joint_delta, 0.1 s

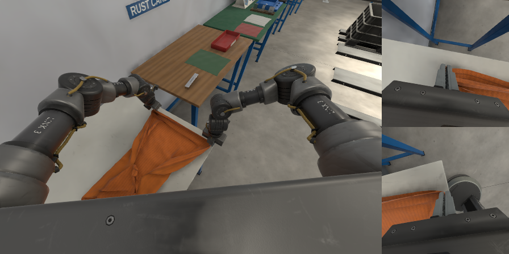R joints 78 19 -115 104 -64 -18 33, 421 -148 56, 0 -1 -100, -63 -78 1, 3. L joints 78 9 -122 50 -40 -5 -82, 711 175 57, 38 -2 -92, -62 -75 -24, 3. Torso joints 851. Base. Head -5 58. Camera 119 -6 732, 53 -5 -85, -9 -100 0

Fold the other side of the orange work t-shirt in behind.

R514494509498488518505501 L516506514531481502515499 B500500500
